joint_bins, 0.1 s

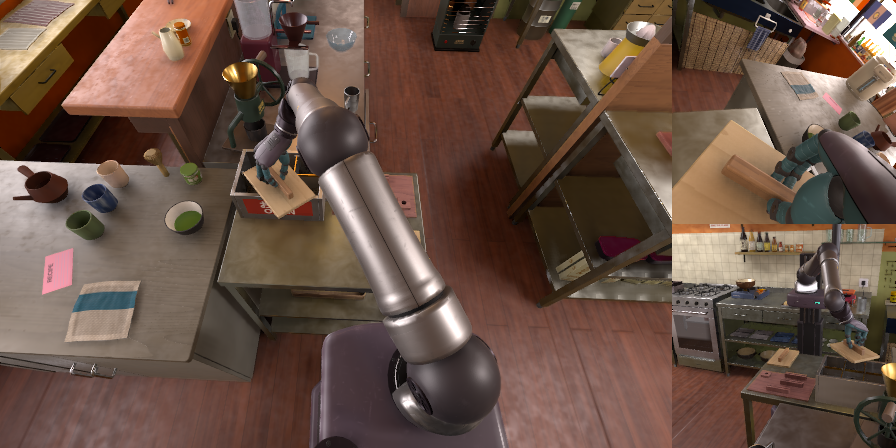R joints -30 66 -19 51 -126 -83 58, 569 322 184, 0 1 -100, -59 80 1, 12, tips 15 32 125, 24 58 126, 7 59 125, -10 43 56, -22 42 51. Torso joints 837. Camera 12 156 849, 53 0 -85, 1 -100 0

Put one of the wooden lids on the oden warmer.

131 128 127 129 132 133 135 0 128 128 128 128 128 128 128 128 128 128 128 128 128 128 128 128
